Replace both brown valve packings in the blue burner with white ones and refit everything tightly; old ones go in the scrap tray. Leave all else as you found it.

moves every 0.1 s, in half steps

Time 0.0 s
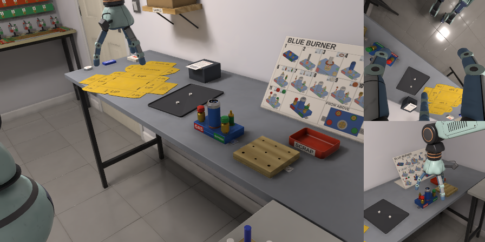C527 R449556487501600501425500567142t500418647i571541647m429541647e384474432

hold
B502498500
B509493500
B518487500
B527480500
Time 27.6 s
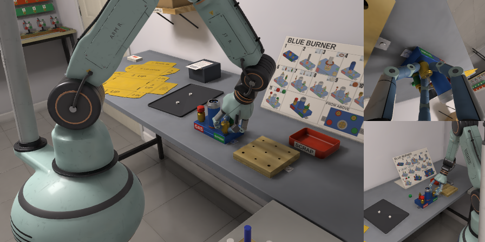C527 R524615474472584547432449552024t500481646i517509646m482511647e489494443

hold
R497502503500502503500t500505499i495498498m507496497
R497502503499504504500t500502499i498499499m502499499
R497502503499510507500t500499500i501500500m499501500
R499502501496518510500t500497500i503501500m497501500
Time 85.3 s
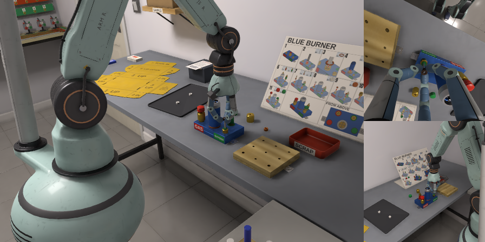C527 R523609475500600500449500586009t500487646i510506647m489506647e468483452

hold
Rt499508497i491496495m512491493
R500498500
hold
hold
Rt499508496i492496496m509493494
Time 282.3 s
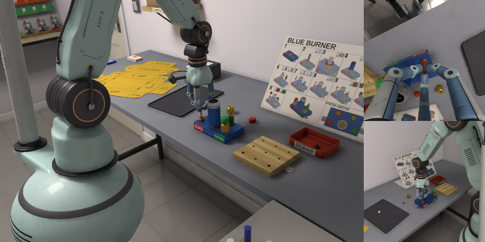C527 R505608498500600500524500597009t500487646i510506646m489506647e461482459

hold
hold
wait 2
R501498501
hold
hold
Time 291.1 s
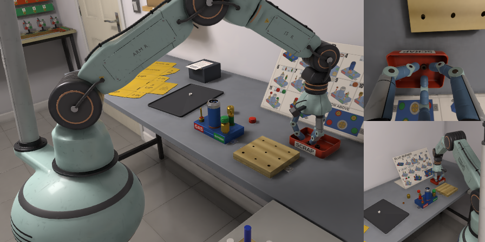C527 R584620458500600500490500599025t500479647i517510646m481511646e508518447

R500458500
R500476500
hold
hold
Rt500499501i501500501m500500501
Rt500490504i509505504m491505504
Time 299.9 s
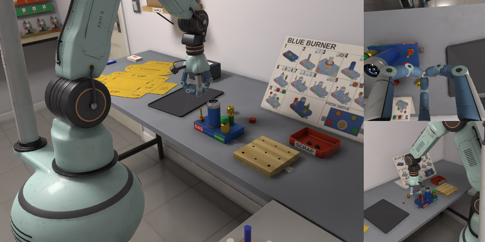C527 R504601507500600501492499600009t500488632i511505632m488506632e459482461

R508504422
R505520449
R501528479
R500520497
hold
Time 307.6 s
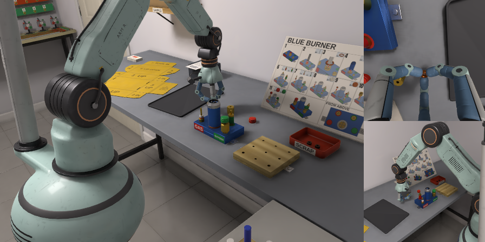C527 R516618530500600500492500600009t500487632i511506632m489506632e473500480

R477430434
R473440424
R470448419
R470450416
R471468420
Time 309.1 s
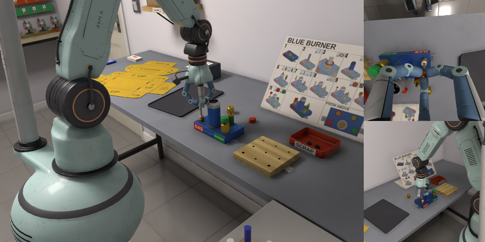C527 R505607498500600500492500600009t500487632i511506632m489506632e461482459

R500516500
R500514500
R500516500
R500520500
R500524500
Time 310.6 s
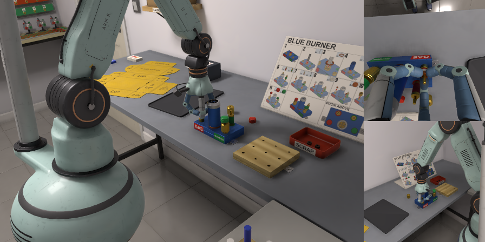C527 R505617498500600500492500600008t500488631i510506631m490505631e465486463

R500508500m518490485
R500510500t500513492i481489485
Rm518492486
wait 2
Rt500507496i490494493m510496494
Rt500499500i499500500m501500500
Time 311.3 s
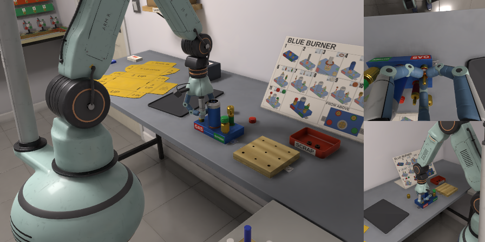C527 R505617498500600500492500600007t500489630i511506631m489504630e466486463

Rt500498500i501501500m499501500
Rt500496501i503501500m497502501
Rt500496500i503501499m496502501
R499506499
Ri501501500m496502503
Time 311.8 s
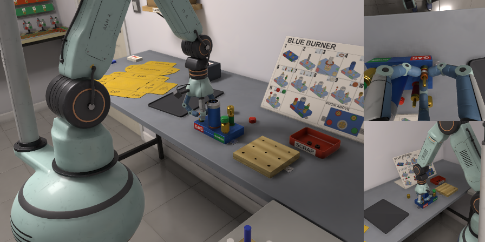C527 R505619498500600500492500600016t500483630i514508630m486506629e466486464

hold
R500490500t500499501i501501501m498502502
R500474500t500498502i502501502m498503502
R500464500500506500500
R500460500500518500500
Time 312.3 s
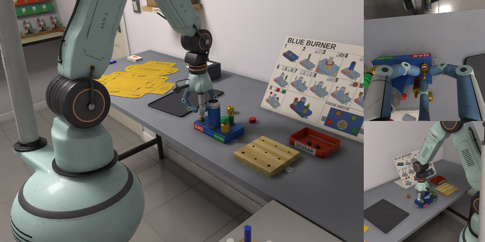C527 R505613498500600500495500600021t500482632i516509632m484509632e464484462

R501458501500528500500t500499501
R501460501500532500500i501501500
R500462500500532500500
R500466500500528500500
R500476500500520500500
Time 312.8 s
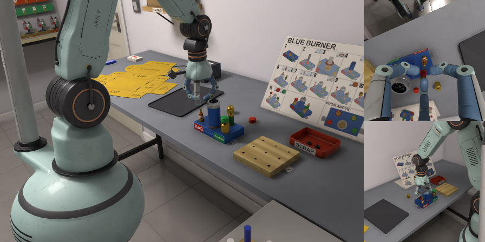C527 R505603498500600500522500597022t500481633i517510632m483509632e458480457

hold
hold
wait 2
Ri500500501m499501501
R500500500t500492506i506504506m493504506
Rt500475514i523513515m477514515
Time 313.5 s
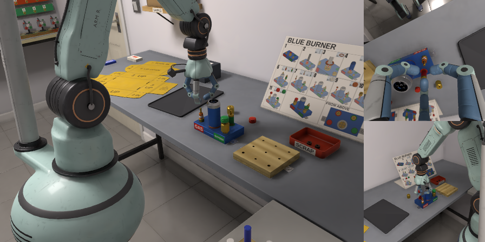C527 R505602498500600500524500597026t500479634i518511634m482510634e458480456

Rt500454515i539522515m461523515
Rt500450508i545526508m455526508
Rt500462500i534520500m466520500
hold
hold
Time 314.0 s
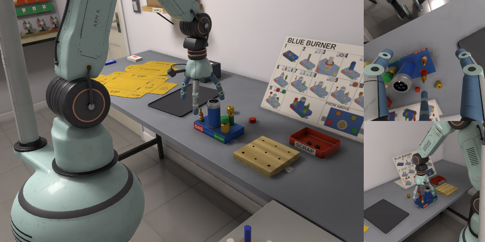C527 R505602498500600500524500597140t500422648i568539648m433539648e458480456

Ri502501499m498501499
hold
R500498500t500507501i494496500m506496500
R500492500t500513500i490494500m510494500
R501486501m510494500
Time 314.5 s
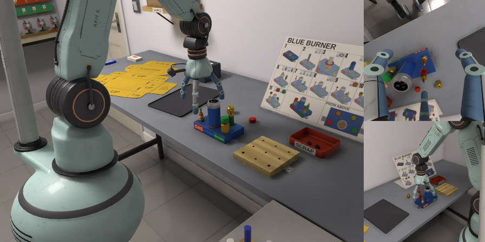C527 R505602498500600500524500597139t500422647i567539647m433539647e457480456

R504480504t500508499i492495499m509495499
R509476508500498500500t500505499i491495499m509495499
R517474514500494500500t500505500i491495500m510495500
R522478518499492501500t500506500i490494500m511494500
R527484523500490500500t500507500i489494500m511494500
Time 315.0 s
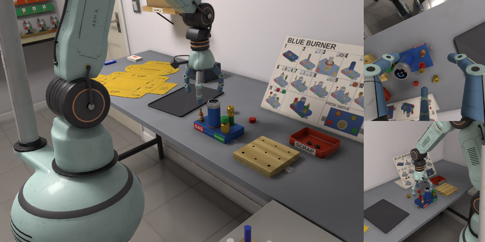C527 R508596500500600500521500598108t500435647i553530647m448530647e457479456

R532488528500488500500t500508500i490494500m510494500
R533494529500486500500t500508500i490494500m510494500
R536498529500486500500t500508500i490494500m510494500
R536500529500488500500t500508500i490494500m510494500
R535500530501488499500t500509500i489494500m510494500
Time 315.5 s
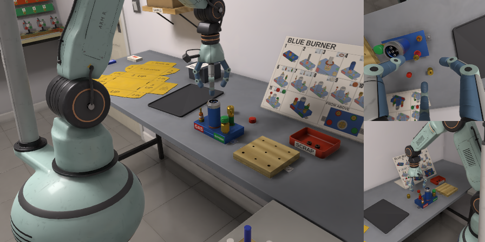C527 R517594508500600500509500600073t500449647i536521647m465520647e463484461

R535502530501486499500t500511500i489494500m510494500
R533504529500486500500t500512500i491495500m504497500
R533504529500488500500t500512500i495497500m504497500
R533506529501488499500t500512500i497498500m503498500
R532512528501488499500t500502499i496498499m504498499
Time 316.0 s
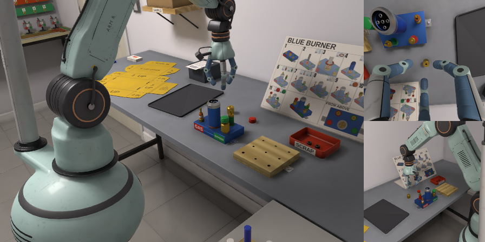C527 R526594516500600500497500600046t500466647i525514647m474515647e470489467

R529520525500490500500t500504498i492495497m509495497
R526526522500490500500t500502499i498499499m502499499
R522530518500492500500t500507499i495497498m505497498
R517534514501494499500t500509498i492496497m508496497
R513538510501496499500t500501502i504502502m497502502
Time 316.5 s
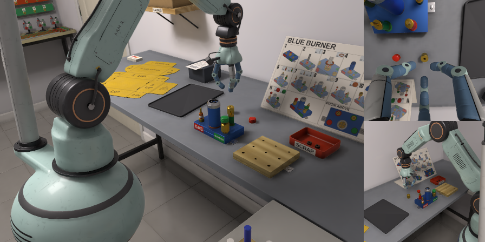C527 R533602522500600500488500599029t500474645i518510644m482510644e476497472

R509542505t500499501i502501501m499501501
R503540503500498500500t500497502i508504503m493504503
R501536501
R500532500
R499528499
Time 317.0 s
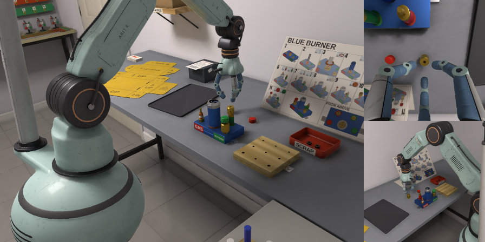C527 R534612523500600500487500599038t500472647i524513647m477513647e480501475

R499522499
R500514500
R501510501
hold
R500502500
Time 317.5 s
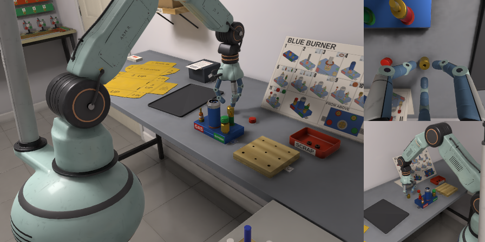C527 R534616523500600500487500599039t500472647i524513647m476514647e481503476

hold
hold
R499514501
R497526500
R497532500
R500528500
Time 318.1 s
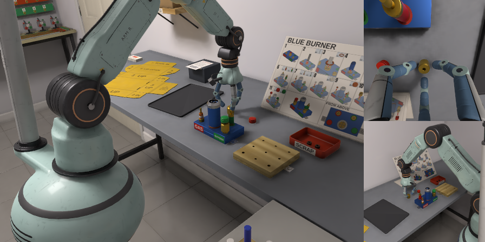C527 R534620523500600500487500599039t500472647i524513647m476514647e482505478

R500524500
R500516500
hold
R500502500
hold
hold
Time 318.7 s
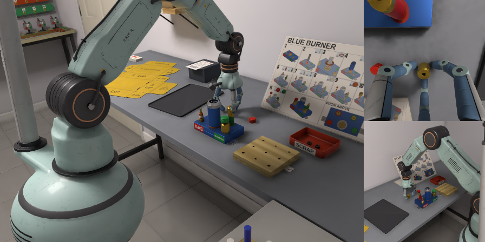C527 R534624523500600500487500599039t500472647i524513647m476514647e483507479

Rt500505500i495498500m504497500
hold
Rt500505500i495497500m505497500
R501500499t500505500i495497500m505498500
Rt500505500i495497500m505498500
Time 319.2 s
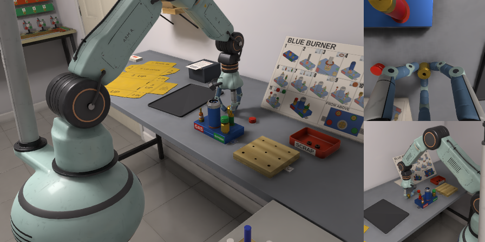C527 R534624523500600500487500599026t500479647i518510647m482510647e483507479

Rt500505500i495497500m505497500
Rt500501499i498499499m501499499
Rt500504498i494497497m505497497
Rt500507497i490494495m509494495
Rt500509496i488493494m512494494
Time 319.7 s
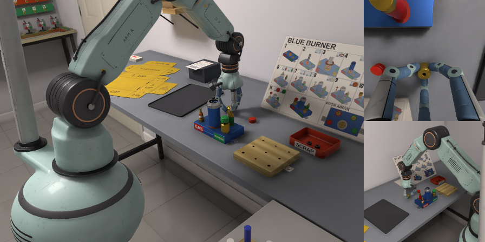C527 R534624523500600500487500599022t500481646i516510647m483509646e483507478

R500498500
R500490500
R499476499
R491456495
R483438486
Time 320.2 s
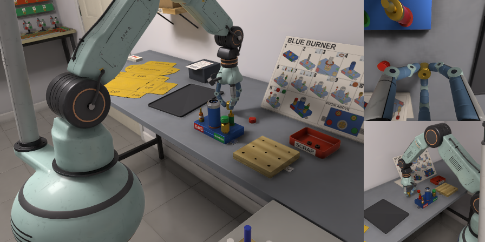C527 R533617522500600500487500599021t500481646i516509647m484509646e481504477

R465432470
R448434456
R437440448
R432444443
R434448442
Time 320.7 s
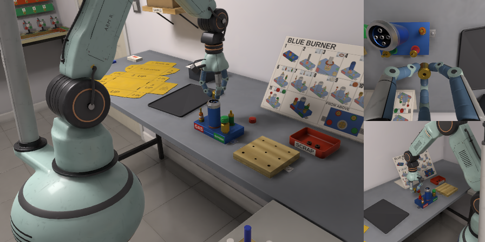C527 R518601509501600500487500599021t500481646i516509647m484509646e467487465

R435454443
R437478448
R444504454
R468524472
R488532489
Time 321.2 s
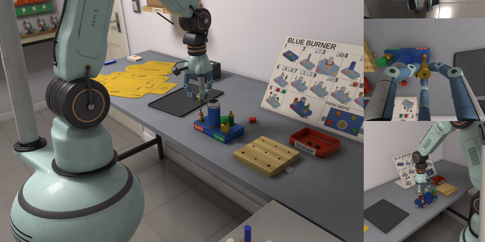C527 R505600498500600500487500599021t500481646i516509647m484509646e456479455

R499522499
hold
hold
R500516500
R501532499
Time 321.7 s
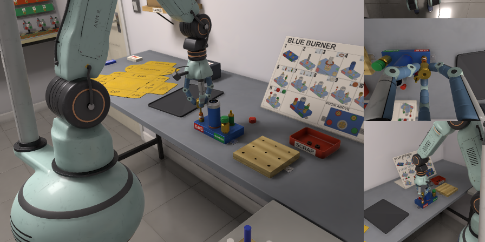C527 R505604498500600500487500599021t500481646i516509647m484509646e458480457

R501536499
R500532500
R500526500i490492494
R500518500
R500516500
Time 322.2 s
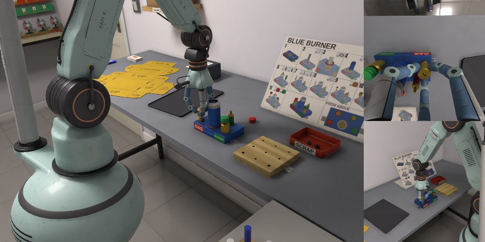C527 R505611498500600500487500599021t500481646i516509647m484509646e462483460

R500514500
R500514500
R500514500
hold
hold
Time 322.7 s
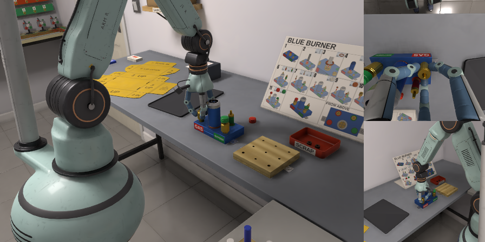C527 R505614498500600500487500599021t500481646i516509646m484509646e464484462

R500502500500514500500i490494495m510495496
R500502500500530500500
R500502500500554500500t500507497m509495496
R500502500500574500500i491495495m508495496
R500502500500586500500t500506498i491495496
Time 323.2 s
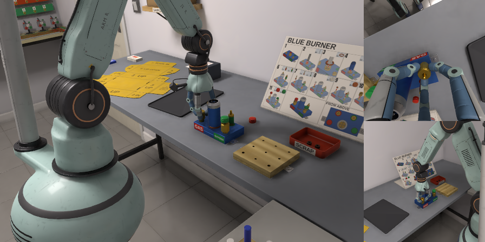C527 R505614498500600500531500595021t500481646i516509646m484509646e464485462

R500502500497582497500
R497502500488550486500m508496497
R494502503480518478500
R494502503474504472500i491495496
R494502503473500471500
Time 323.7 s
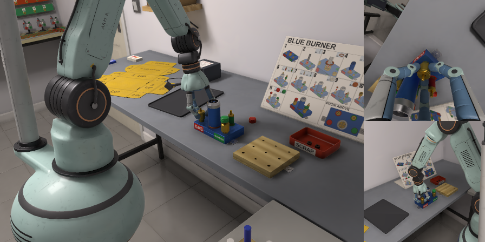C527 R505614498516598485559503581022t500482646i516509646m483510647e461485466

R496502504471500472500
R497502503471500472500
R499502501471500469500i494495498m510494495
R499502501477506469500
R500502500497534469500
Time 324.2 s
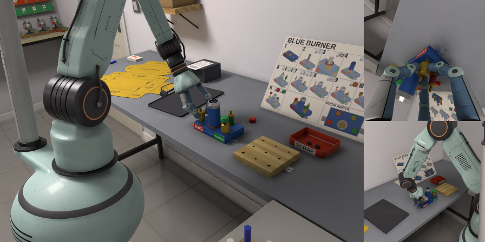C527 R504614499538585464564504577023t500480647i516509646m482511648e459490476

R501502496520564464500
R501502496532578461500
R500502497535580461500i491498497
R501502499537582461500
R501502499537582461500t500505498m509490494
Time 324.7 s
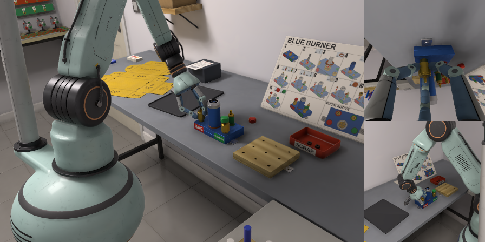C527 R504614498539584462592462511024t500481646i517509647m483513648e458491478

R501502499537582461500
R501502499536580462500
R503502500536578462500
R503502500536580460500
R504502498536582460500i489497496
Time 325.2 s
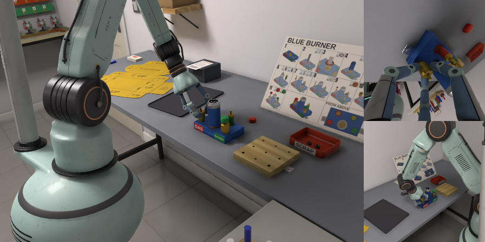C527 R504614499539584462560446441024t500481646i518510647m483511647e458491478

R504502498535574464500
R503502497522548477500
hold
hold
R503502497499500499500
Ri488495494m508495497
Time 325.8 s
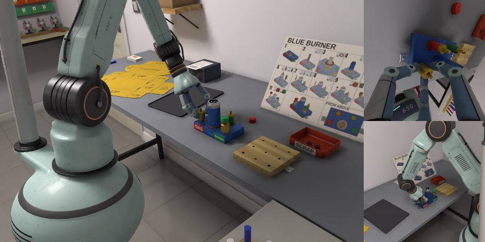C527 R504615499539584462525451417024t500481646i518511648m484509646e458491478

Rt500504499i491496496m506497498
R501502499497498500500t500501500i497499499m502499500
R501502499496494502500t500499500i501501500m499500500
R501502499496490504500t500497500i503502500m497501500
R501500499493484507500t500495500i504502500m496502500
R500500500485470513500t500491500i507504499m492505500
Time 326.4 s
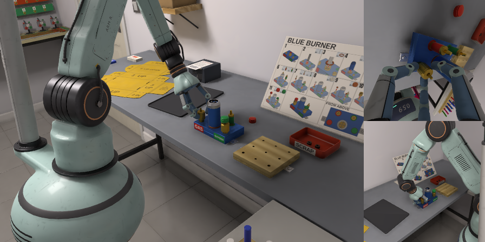C527 R504615499539584462532449420030t500477646i521513648m481510646e459491478

R500500500478454520500t500491500i505502499m494504500
R500500500471434530500t500495500i503501499
R500500500464420538500t500500501i500500499
R500500500460412542500t500502500
R500500500458412543500
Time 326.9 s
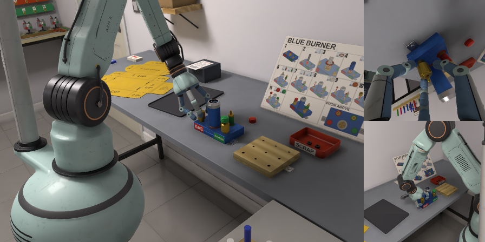C527 R504615498539584462578448465042t500470647i525515647m475514646e458491478

R500500500458410543500
R500500500460410542500
R500500500458408540500
R500500500458410540500
R500500500457410542500
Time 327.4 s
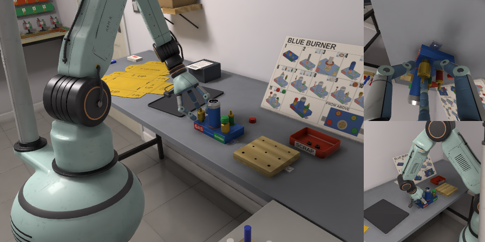C527 R504615499540584462579490561041t500471646i525515647m475514646e458491478

R500500500458410543500
R500500500458410543500
R500500500457410542500
R500500500458412540500
R500500500458410543500
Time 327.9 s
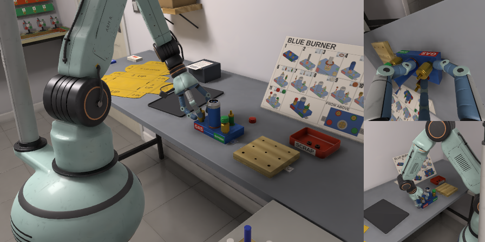C527 R504615499539584462503540592041t500471646i525515647m475514646e458491478

R500500500458410543500
R500500500457410542500
R500500500458410540500
R499500501460410542500
R500500500460410542500
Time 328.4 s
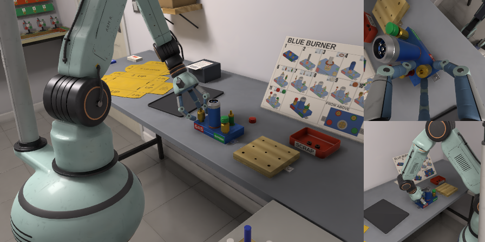C527 R504615499539584462424553537041t500471646i525515647m475514646e458491478

R500500500458412540500
R500500500457410542500
R500500500458410543500
R500500500460410542500
R500500500461414540500
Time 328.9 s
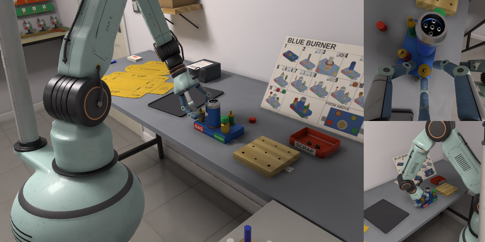C527 R504615499539584462416517449041t500471646i525515647m475514646e458491478

R500500500474448525500
R500500500492480509500
R500500500499496501500
hold
hold
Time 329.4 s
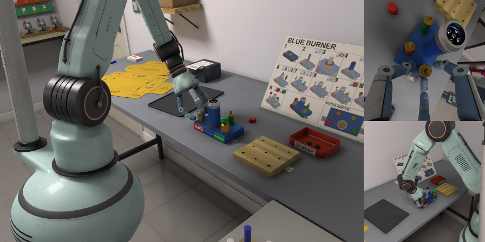C527 R504615498539584462429501429041t500471646i525515647m475514646e458491478

R500500500501502499500t500504500i496497500m504498500
R501500499503506497500
R501500499504510496500t500504500i496497500m504498500
R501500499507516493500t500504500i495497500m504498500
R500500500514528486500t500504500i495498500m504498500
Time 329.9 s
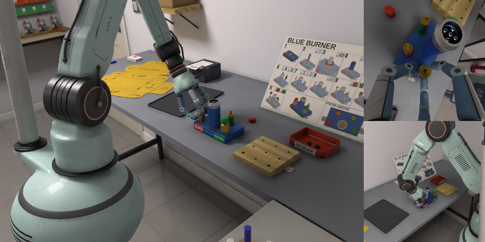C527 R504615498539584462425504434032t500476646i521512647m479512646e459491478

R500500500521544478500t500504500i495497500m504498500
R500500500531566471500t500504500i499500500m499500500
R501502501537580464500t500501500i497498499m502497499
R503502500540588458500t500505498i494496497m506494497
R500500500542590457500t500506497i491495496m509492496
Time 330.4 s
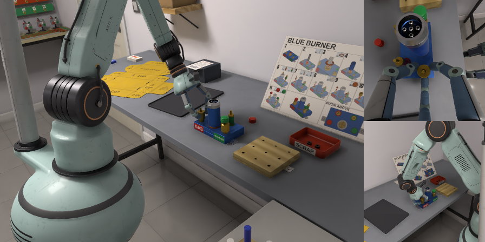C527 R504615498539584462409541496027t500479647i517510647m481512647e459491478

R499500499542590457500i492496496m509494496
R500500500542590457500t500506497
R500500500540590458500i494499498m505496498
R500500500540590458500t500505497i495501499m503497498
R500502500540588458500t500506497m504496498
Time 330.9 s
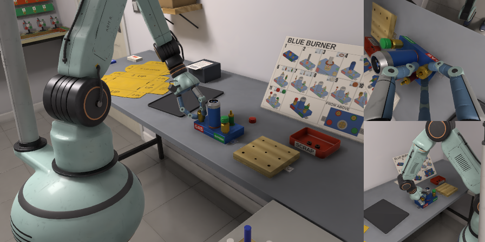C527 R504615498539584462454554570024t500479647i517507645m482511646e459491478

R501502501542590457500i493501499
R503502500542590457500t500507497i492499497m506495497
R503502500542590457500
R503502500542590457500t500506498i491501498
R504500498542590457500t500504499m507493496
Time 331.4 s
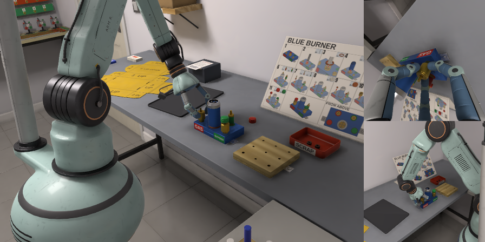C527 R504615499539584462551515585024t500481645i518506645m482512647e458491479

R504500498542588457500i491503499m507492496
R503500497542590457500i490503498
R503500497542590457500
R501500499542590457500
R501500499542590457500
